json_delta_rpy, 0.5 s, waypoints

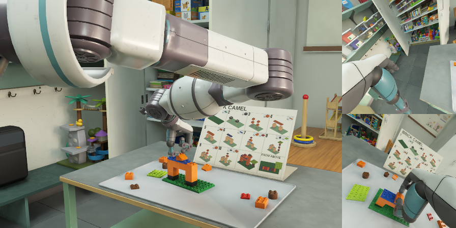R 726 -234 118, 5 0 -100, 84 -54 4, 8, tips 24 38 132, 26 78 134, 9 56 79. L 680 237 466, 0 0 -100, -93 -37 0, 119, tips 22 14 152, 30 -130 154, 6 -130 154. Camera -559 -514 522, 96 24 -18, 24 -97 -1

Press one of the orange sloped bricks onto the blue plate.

{"right": {"position": {"x": -0.3, "y": -1.1, "z": -18.4}, "rotation": {"roll": -0.1, "pitch": 0.4, "yaw": 0.1}, "grip": 0.00, "thumb": {"thumb_x": 0.5, "thumb_y": 6.3, "thumb_z": -1.6}, "index": {"index_x": 1.1, "index_y": -7.0, "index_z": -2.2}, "middle": {"middle_x": 0.0, "middle_y": 0.0, "middle_z": -0.1}}, "left": {"position": {"x": 2.6, "y": -0.1, "z": -1.1}, "rotation": {"roll": -0.3, "pitch": 0.2, "yaw": -0.3}}}
